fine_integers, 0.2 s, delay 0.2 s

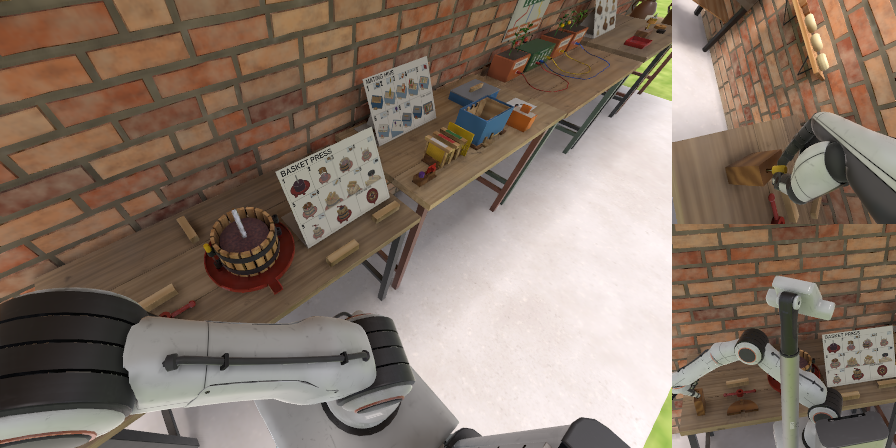R 480 528 148, 23 -40 -89, 87 49 0, 0, tips 22 52 176, 23 84 178, 9 62 100, -14 57 89, -30 56 81. Base. Camera 1 112 862, 50 -39 -77, -62 -79 0
47998,52813,14780,13683,23333,-3305,0,2157,5233,17595,2298,8406,17786,905,6225,10008,-1405,5718,8944,-3001,5630,8052,0,0,0

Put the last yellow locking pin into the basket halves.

48069,52762,19808,13678,23335,-3330,0,2332,6753,17105,2493,7015,17351,919,6238,9352,-1392,5827,8272,-2989,5797,7510,0,-3,-1
